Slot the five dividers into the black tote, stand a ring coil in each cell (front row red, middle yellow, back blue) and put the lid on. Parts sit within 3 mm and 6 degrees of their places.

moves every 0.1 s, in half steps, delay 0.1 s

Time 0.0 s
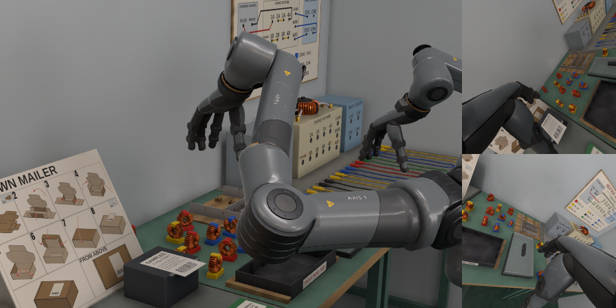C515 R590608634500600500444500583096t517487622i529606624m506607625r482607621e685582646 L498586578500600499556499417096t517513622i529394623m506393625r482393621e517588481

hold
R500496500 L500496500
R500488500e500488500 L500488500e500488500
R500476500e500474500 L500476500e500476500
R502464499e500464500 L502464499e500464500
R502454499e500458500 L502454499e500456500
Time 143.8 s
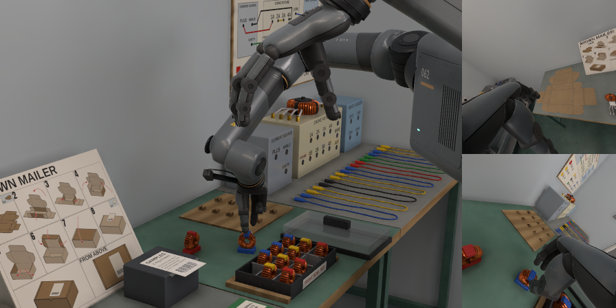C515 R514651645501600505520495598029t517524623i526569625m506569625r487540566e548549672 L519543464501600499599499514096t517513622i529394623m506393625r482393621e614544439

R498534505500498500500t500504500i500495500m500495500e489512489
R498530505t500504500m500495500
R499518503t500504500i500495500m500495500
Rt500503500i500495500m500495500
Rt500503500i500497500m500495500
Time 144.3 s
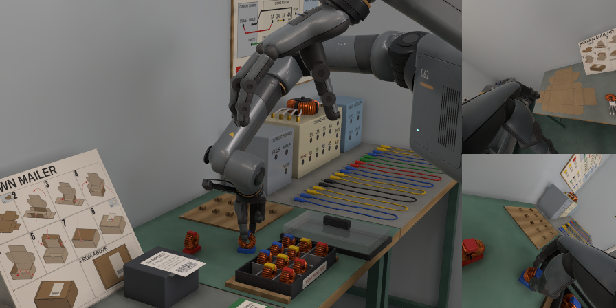C515 R514657646501600505519495598019t517528623i525563625m506563625r487540566e547552670 L519543464501600499599499514096t517513622i529394623m506393625r482393621e614544439

Rt500504499i500497499m500498499
Rt501515496i500494498m500494497r500501498
Rt503524492i499489496m500490495r500500497
Rt503525491i499488496m500489495
Rt503525491i499486495m500487494r500500497
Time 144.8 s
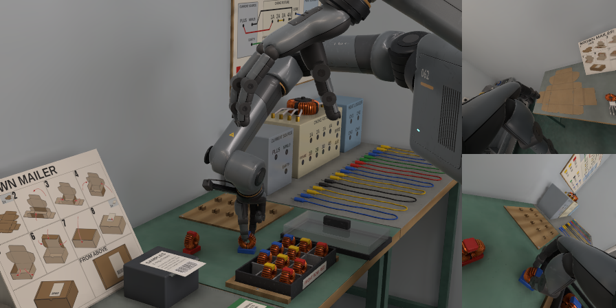C515 R514657646501600505519495598015t517530623i525562625m506562625r487540564e547552670 L519543464501600499599499514096t517513622i529394623m506393625r482393621e614544439

R500496500r500500497
R500478500
R501454497500498500500r500500497
R503426490500492500500
R503410480500484500500
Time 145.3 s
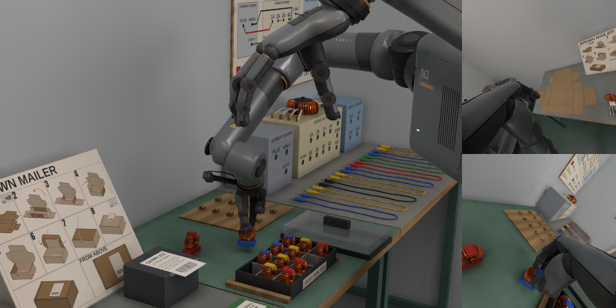C515 R514648645501600505516495599015t516530623i525562625m506562625r487540560e549546673 L519543464501600499599499514096t517513622i529394623m506393625r482393621e614544439

R502436456500466500500r500501498
R503474437502448499500
R504496428502442499500
R503500426500440500500r500501499
R504502428500440500500
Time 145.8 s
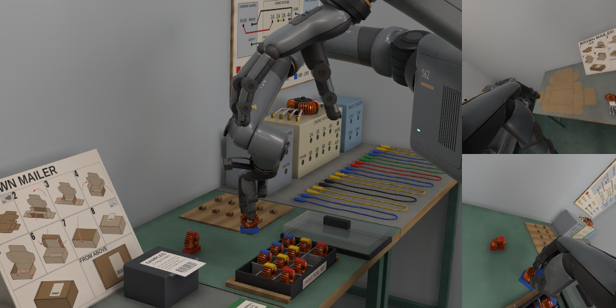C515 R515639629498600505471495596015t516530623i525562625m506562625r487541558e547542670 L519543464501600499599499514096t517513622i529394623m506393625r482393621e614544439

R504500428500440500500
R505500427500442500500e476496473
R504500428500442500500e479494474
R502502428500442500500e480492476
R504508434500444500500
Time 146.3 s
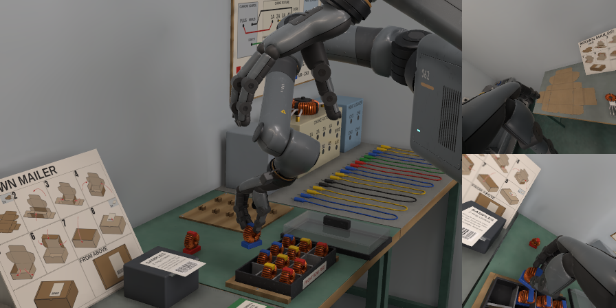C515 R515639609496600504424495565015t516530623i525562625m506562625r487542557e541542663 L519543464501600499599499514096t517513622i529394623m506393625r482393621e614544439

R504526455500462500500
R502542478500480500500
R502530493
hold
R500500500
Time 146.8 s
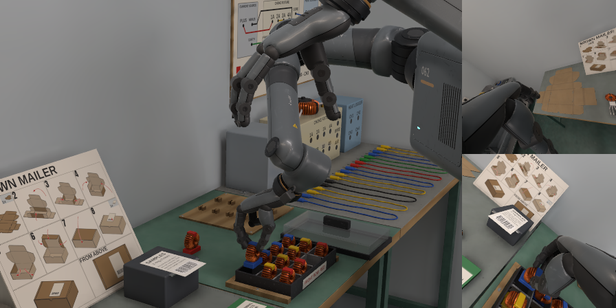C515 R516646603496600503413495549015t516530623i525562625m506562625r487542557e538545659 L519543464501600499599499514096t517513622i529394623m506393625r482393621e614544439

hold
R501500502
R498508505497502499500
R497520508
R498534505
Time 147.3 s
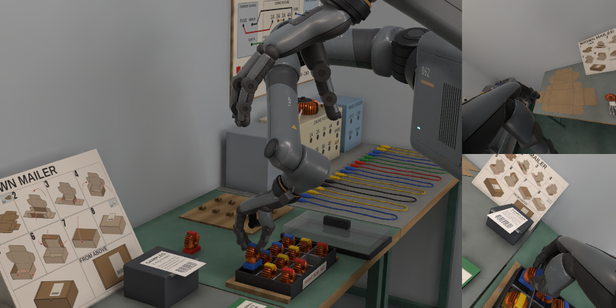C515 R516648603496600502413495550015t516530623i525562625m506562625r487542557e538546659 L519543464501600499599499514096t517513622i529394623m506393625r482393621e614544439

R500544500498500501500
R500536500
R500522500
hold
R501502502
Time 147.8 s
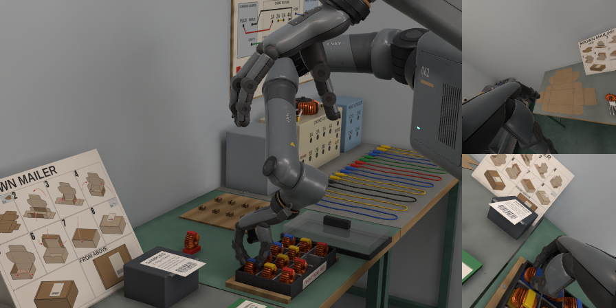C515 R516656603496600501413496550015t516530623i525561625m506562624r487542557e537551657 L519543464501600499599499514096t517513622i529394623m506393625r482393621e614544439

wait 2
R500502500t503519494i499490497m500490496r500501499
Rt501507499i500497499m500497499r500501500
Rt500499500i500501500m500501500r500499500
R501500502t500499500i500501500m500501500r500499501
R500498500t500498500i500502500m500502500
R500494500t500498500i500502500m500502500
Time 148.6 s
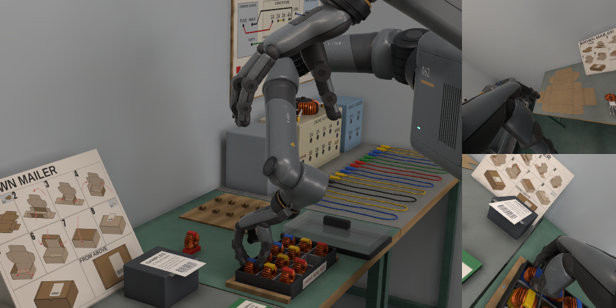C515 R516656603496600501413496550020t517528623i525564625m506564625r487542557e537551657 L519543464501600499599499514096t517513622i529394623m506393625r482393621e614544439

R500492500t500495500i501506500m500506500r500500501
R500486500t500496500r500499505
R502464499t500498500r500499505
R498446505i500501500m500501500r500499506
R474454532500504500500r500499505
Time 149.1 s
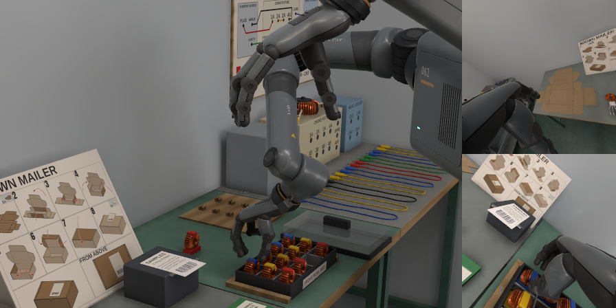C515 R515648604496600501413496550029t516524623i526569625m506569625r487541563e538546660 L519543464501600499599499514096t517513622i529394623m506393625r482393621e614544439

R448472564
R432490585502504499500
R425502594502506499500r500500501
R424506595500506500500
R424506595500506500500
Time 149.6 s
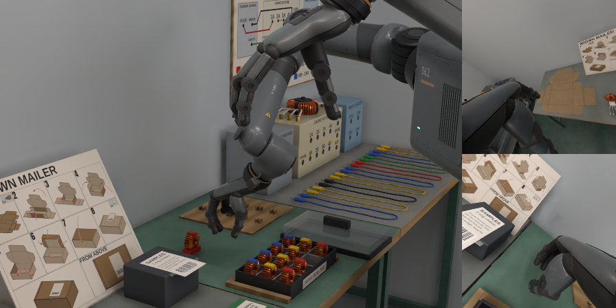C515 R497646625496600502416496554029t516524623i526569625m506569625r487540566e548539671 L519543464501600499599499514096t517513622i529394623m506393625r482393621e614544439

R425506594500506500500
R430508588501506502500
R450520563501504502500
R474530536
R490522513501502502500
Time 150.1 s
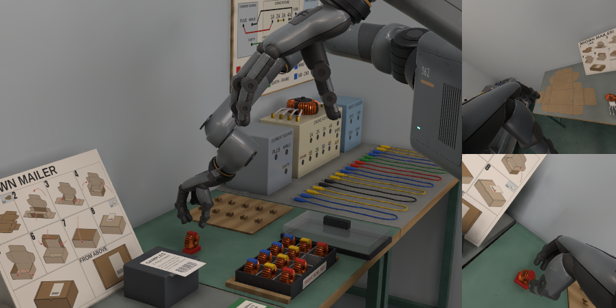C515 R482651645497600503418496557029t516524623i526569625m506569625r487540567e550541673 L519543464501600499599499514096t517513622i529394623m506393625r482393621e614544439

R496506501
hold
R502500499500500500500
R502504499500498500500t500503500i500497500m500497500
R499518498500492500500t500505500i499494500m500494500
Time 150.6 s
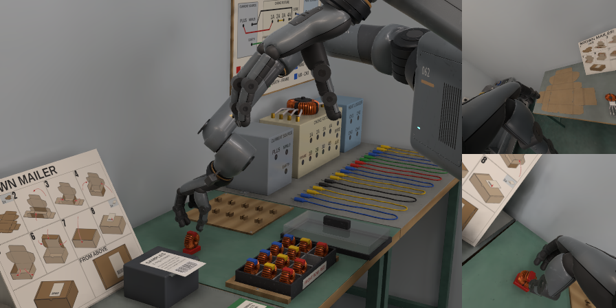C515 R481652645496600503418495557028t516524623i525569625m506569625r487540567e549542673 L519543464501600499599499514096t517513622i529394623m506393625r482393621e614544439

R499532496500488500500
R499530496500492500500t500504500i499494500m500494500e489510489
R499518498t500504500i499494500m500494500
R500506500t500501500i500498500m500499500
Rt501510497i500495498m500496497r500500499
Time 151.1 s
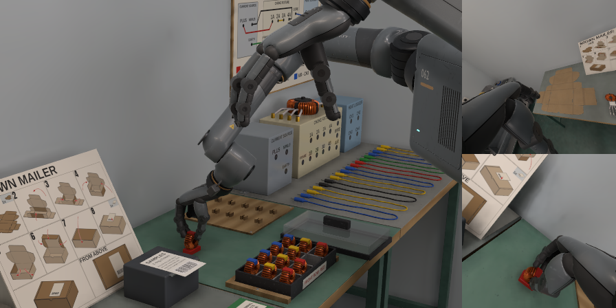C515 R481657644496600503415495553018t516528624i525562626m506562626r487540567e547544671 L519543464501600499599499514096t517513622i529394623m506393625r482393621e614544439

Rt503520493i499491496m500492495r500500497
R500502500t503526490i499487495m500488494
Rt503524491r500500497
Rt503524491i499487495m500488495r500500497
Rr500500497
R500498500r500500497
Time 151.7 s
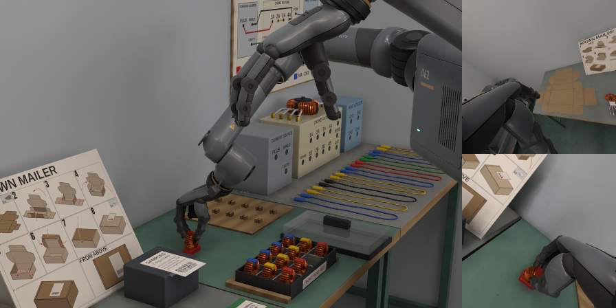C515 R481658644496600503415495553015t516531623i525562624m506562624r487540562e547544671 L519543464501600499599499514096t517513622i529394623m506393625r482393621e614544439

R500480500
R500454500r500501497
R506422498500506500500
R515404494500516500500
R529432486500534500500r500501499
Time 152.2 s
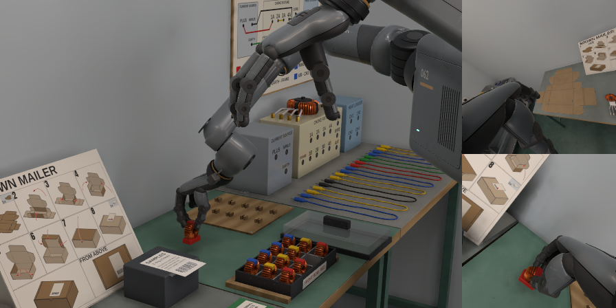C515 R482645644496600503417495556015t516531623i525562624m506562624r487541558e553537675 L519543464501600499599499514096t517513622i529394623m506393625r482393621e614544439

R539472480499552498500
R543496479499560498500
R545502478500560500500r500501499e467508472
R548502479500560500500
R548500479499562498500
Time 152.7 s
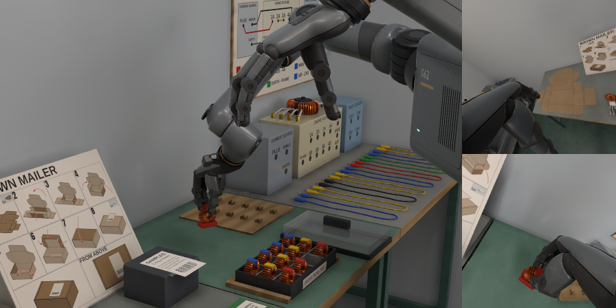C515 R493639640497600504453495588015t516531623i525562624m506562624r487542557e547538670 L519543464501600499599499514096t517513622i529394623m506393625r482393621e614544439

R549500478499562498500
R548500479500562500500
R546502480501562497500
R545502478499562498500
R548502479499562498500
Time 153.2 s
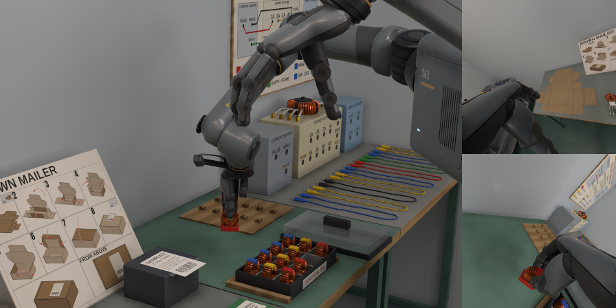C515 R506639634500600505510495599015t516531623i525562624m506562624r486543557e543543666 L519543464501600499599499514096t517513622i529394623m506393625r482393621e614544439

R548500481499560498500
R548500481500560500500
R546500480500560500500
R546502480499560498500
R546500482499562498500
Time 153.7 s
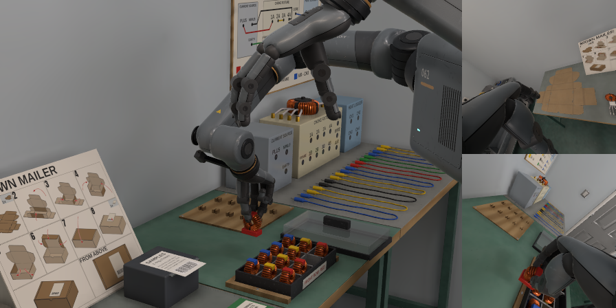C515 R519639629503600504563495578015t516531623i525562624m506562624r486543557e543548667 L519543464501600499599499514096t517513622i529394623m506393625r482393621e614544439

R546500482500562500500
R546500482498560501500e516500519
R546500482497560499500e522498523
R546500482497560499500
R546500482499560498500
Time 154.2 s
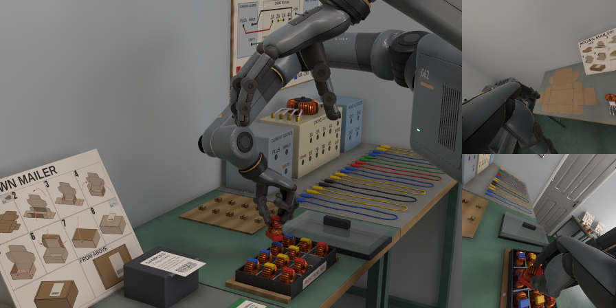C515 R532639623505600502595495531015t516531623i525562624m506562624r486543557e549549673 L519543464501600499599499514096t517513622i529394623m506393625r482393621e614544439

R546500482500560500500
R546500482498562501500
R546500482498562501500
R547504483498560501500
R545510484498556501500
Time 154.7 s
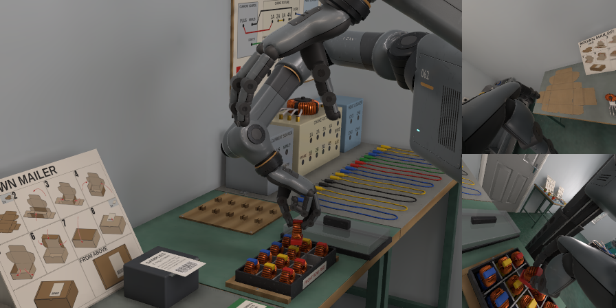C515 R544639618505600499596495474015t516531623i525562624m506562624r486543557e560547682 L519543464501600499599499514096t517513622i529394623m506393625r482393621e614544439

R530528488498538501500
R515544494497520499500
R506534498
R502512499500502500500
hold
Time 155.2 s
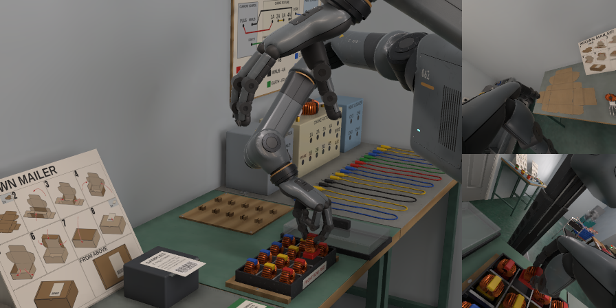C515 R550646616505600497587494451015t516531623i525562624m506562624r486543557e563549683 L519543464501600499599499514096t517513622i529394623m506393625r482393621e614544439

hold
R500498500
hold
R499502503498500501500e497494497
R500508504
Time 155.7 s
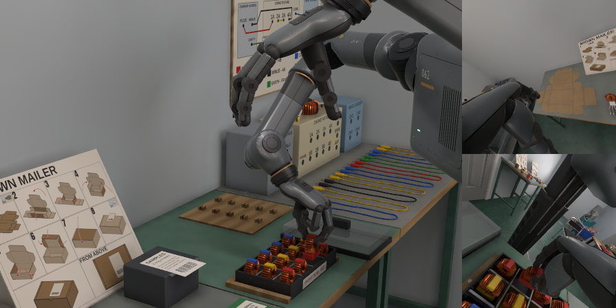C515 R550646616505600497587495450015t516531623i525562624m506562624r486543557e563549683 L519543464501600499599499514096t517513622i529394623m506393625r482393621e614544439

R500524504499500503500
R501540502
R501540502498500501500
R500530500
R500514500
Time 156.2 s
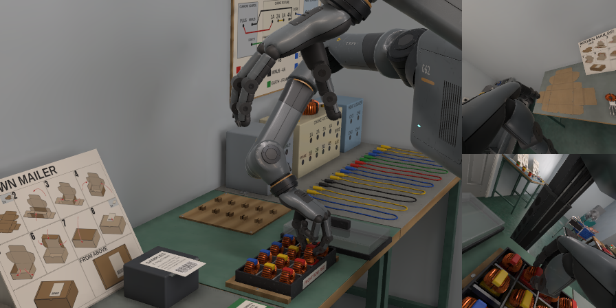C515 R550654617504600496587495450015t516531623i525562624m506562624r486543557e562553682 L519543464501600499599499514096t517513622i529394623m506393625r482393621e614544438

R502504499
hold
hold
hold
R498502501t501512497i499493498m500494498
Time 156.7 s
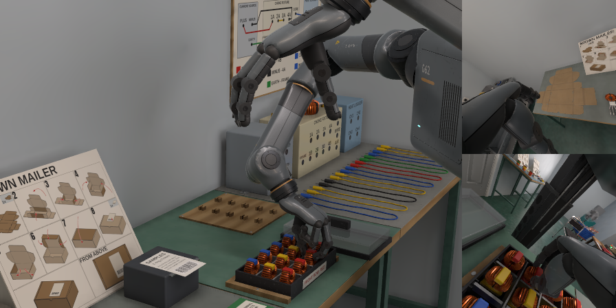C515 R550656616504600496587495450015t516531623i525562624m506562624r486543557e561554682 L519543464501600499599499514096t517513622i529394623m506393625r482393621e614544438

Rt501500500i500499500m500499500
Rt500499500i500501500m500501500
Rt500499500i500502500m500502500
R500498500t500499500i500502500m500502500
R500494500t500498500i500503500m500503500
R500490500t500496500i500505500m500505500r500499504
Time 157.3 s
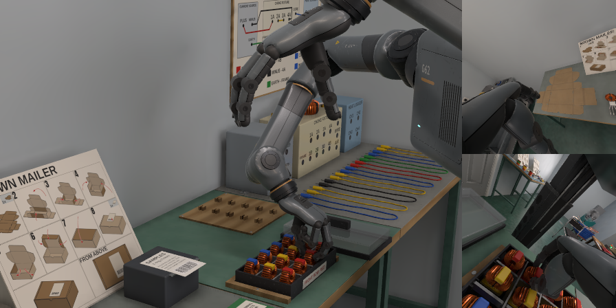C515 R550656616504600496587495450020t516528623i525564625m506564625r486543557e561553682 L519543464501600499599499514096t517513622i529394623m506393625r482393621e614544438

R500484500t500496500r500498506
R502464499t500498500r500497507
R498444501r500499505
R473444502r500500504
R450458505
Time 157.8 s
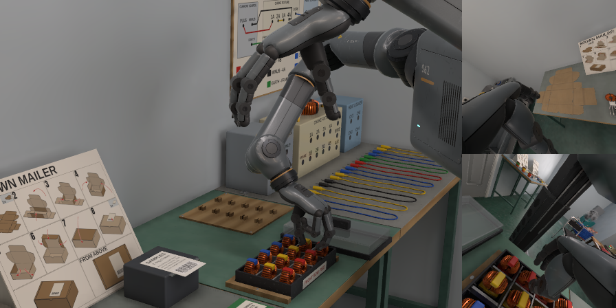C515 R549646617503600496587495450028t516524623i526569625m506569625r487540564e564548684 L519543464501600499599499514096t517513622i529394623m506393625r482393621e614544438

R448476505r500500502
R458488504
R477496501
hold
hold
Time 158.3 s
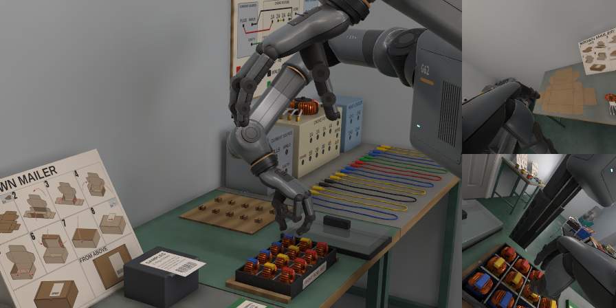C515 R539641617504600496587495451028t516524623i526569625m506569625r487540566e561548682 L519543464501600499599499514096t517513622i529394623m506393625r482393621e614544438

hold
hold
R506500515500488500500
R512502530500474500500
R520502546502460499500
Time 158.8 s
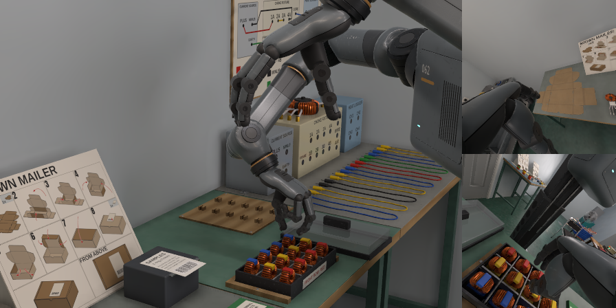C515 R540641620504600496590495456028t516524623i526569625m506569625r487540566e561547682 L519543464501600499599499514096t517513622i529394623m506393625r482393621e614544438

R525504559502448499500
R528504564502440499500
R528504566502438499500
R529504568502440499500
R529504568502440499500e513478506
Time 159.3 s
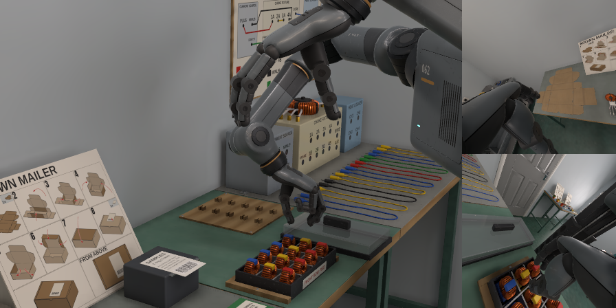C515 R546643636505600499600495506028t516524623i526569625m506569625r487540566e564545684 L519543464501600499599499514096t517513622i529394623m506393625r482393621e614544438

R528504566503438501500
R528504566503438501500
R529504568504440499500
R531504567504440499500
R531504567502440499500
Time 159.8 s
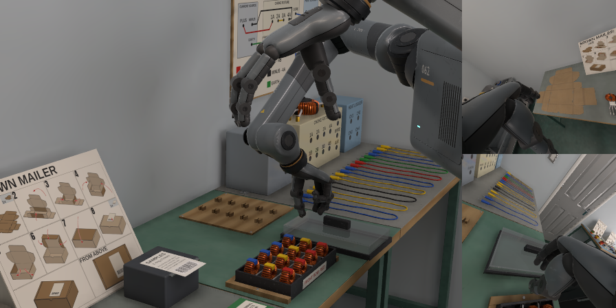C515 R554644655504600502580495560028t516524623i526569625m506569625r487540566e572538687 L519543464501600499599499514096t517513622i529394623m506393625r482393621e614544438

R528506564502442499500
R521516548503456501500
R513526527503474501500
R505520513502488499500
hold
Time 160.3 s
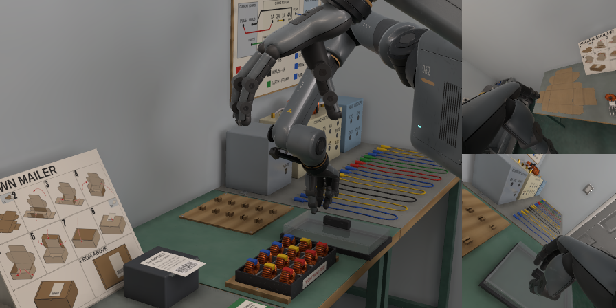C515 R559648667502600504551495586028t516524623i526569625m506569625r487540567e578536689 L519543464501600499599500514096t517513622i529394623m506393625r482393621e614544439

hold
hold
hold
hold
R523494497500502500500
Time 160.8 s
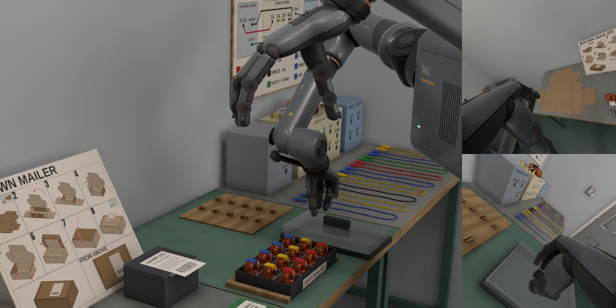C515 R559648668503600505550495586028t516524623i526569625m506569625r487540567e577536689 L519543464501600499599499514096t517513622i529394623m506393625r482393621e614544438

R545488495
R555498493500502500500
R552510495500504500500
R531510496
R508504499
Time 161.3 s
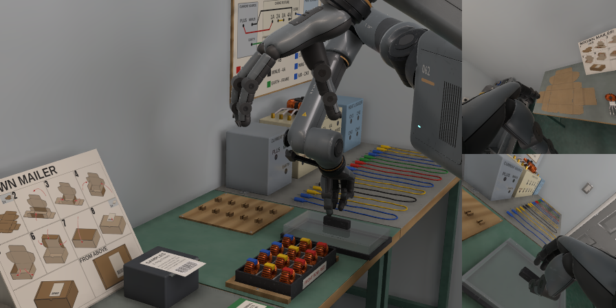C515 R571648666503600504553495585028t516524623i526569625m506569625r487540567e581535690 L519543464501600499599499514096t517513622i529394623m506393625r482393621e614544438

hold
hold
R500512500t500502500i500497500m500497500
R500524500t500505500i500495500m500495500
R498532501m500495500
